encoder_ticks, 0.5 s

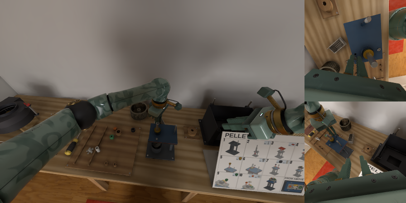R joints 57 80 -57 133 94 -60 -155, 413 -245 349, 46 45 -76, 70 -71 0, 27. L joints 72 8 -76 72 104 -115 163, 498 19 221, -1 0 -100, -90 44 1, 10. Torso joints 421. Base. Camera 123 9 698, 73 8 -67, 11 -99 0
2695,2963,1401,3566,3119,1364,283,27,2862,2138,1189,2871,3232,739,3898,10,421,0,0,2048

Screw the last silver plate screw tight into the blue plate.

2695,2963,1401,3566,3119,1364,283,27,2851,2137,1188,2866,3215,753,3885,7,421,0,0,2048
